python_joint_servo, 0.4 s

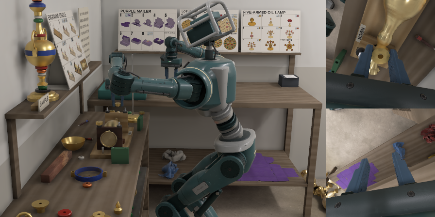R joints 102 77 -75 125 -71 110 -38, 320 -320 955, -1 -1 -100, 100 0 -1, 40. L joints 103 48 -86 112 -77 99 4, 408 191 925, 0 0 -100, 87 49 0, 28. Torso joints 256. Base. Camera -457 1969 1420, 33 -91 -25, -94 -34 1
right.servo_j([1.780, 1.350, -1.305, 2.190, -1.245, 1.928, -0.666])
right.gripper.move(0.040)
left.servo_j([1.796, 0.846, -1.506, 1.953, -1.345, 1.733, 0.074])
left.gripper.move(0.028)
torso.move(0.256)
base.move(0.000, 0.000, 0.000)

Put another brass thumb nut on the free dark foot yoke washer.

right.servo_j([1.782, 1.346, -1.305, 2.192, -1.245, 1.930, -0.660])
left.servo_j([1.795, 0.849, -1.506, 1.953, -1.345, 1.733, 0.070])
left.gripper.move(0.000)
base.move(-0.006, 0.016, 0.070)
